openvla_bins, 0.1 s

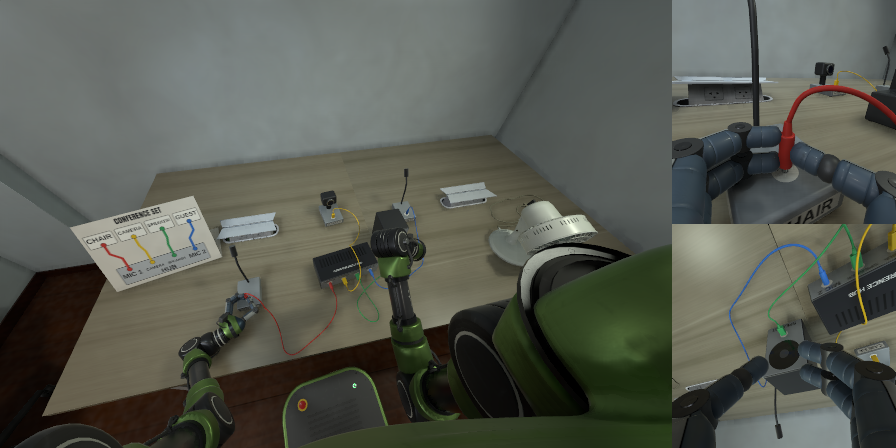R 225 100 770, 9 21 97, -99 -8 11, 26, tips 0 -22 145, 12 21 147, -12 21 147. L -346 278 876, 25 -75 62, 97 21 -13, 6, tips 0 13 126, 12 -10 130, -12 -9 130. Base. Camera 1662, 0 -63 -78

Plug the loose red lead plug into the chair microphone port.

128 128 128 128 128 128 53 128 128 128 128 128 128 128 128 128 128 129 129 128 128 128 0 128 128 128 128 128 128 128 128 128 128 128 128
